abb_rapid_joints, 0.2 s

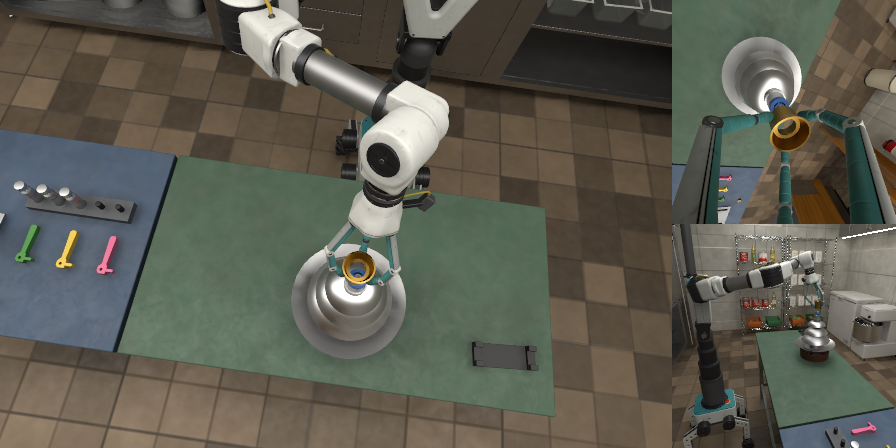R joints 106 35 -91 88 85 -91 67, 724 -193 384, 30 -8 -95, 92 -23 31, 41, tips 0 -24 198, 24 16 199, -23 16 199. Torso joints 375. Base. Camera 913 -261 1105, -35 3 -93, -3 100 5
MoveAbsJ [106.2,34.7,-90.7,88.4,84.7,-91.1,67.3], vmax, fine, tool0;
g_MoveTo 41.5;
Set_thumb [0.0,-24.4,198.3];
Set_index [23.9,15.9,198.9];
Set_middle [-23.4,15.9,199.0];
Set_torso [375.0];
Set_base [0.0,0.0,0.0];

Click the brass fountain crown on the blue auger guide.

MoveAbsJ [105.5,34.2,-91.7,88.0,84.2,-89.3,66.8], vmax, fine, tool0;
g_MoveTo 26.5;
Set_thumb [0.0,-2.9,191.6];
Set_index [-9.0,-0.4,186.9];
Set_middle [9.4,-0.7,186.9];
Set_torso [375.9];
Set_base [0.0,-0.1,0.0];
